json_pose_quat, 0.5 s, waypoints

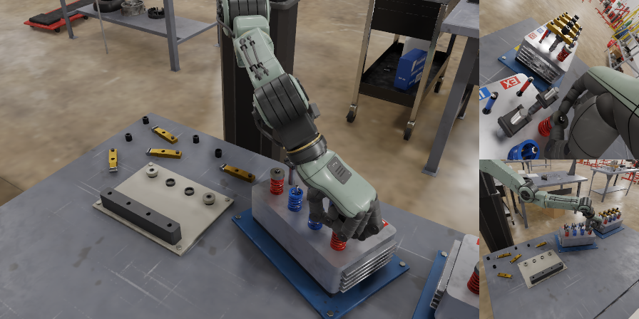R 611 553 143, 4 1 -100, 9 100 2, 11, tips 23 35 128, 24 76 130, 8 54 76, -14 51 68. Base. Camera 1146 661 703, -69 -40 -61, -50 87 -1
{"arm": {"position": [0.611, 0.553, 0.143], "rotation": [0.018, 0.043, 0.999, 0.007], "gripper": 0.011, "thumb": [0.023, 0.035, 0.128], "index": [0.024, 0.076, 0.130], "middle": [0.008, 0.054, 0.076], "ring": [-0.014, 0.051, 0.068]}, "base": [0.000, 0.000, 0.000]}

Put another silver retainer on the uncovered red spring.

{"arm": {"position": [0.611, 0.553, 0.142], "rotation": [0.017, 0.043, 0.999, 0.007], "gripper": 0.015, "thumb": [0.023, 0.032, 0.129], "index": [0.023, 0.078, 0.130], "middle": [0.008, 0.053, 0.076]}}
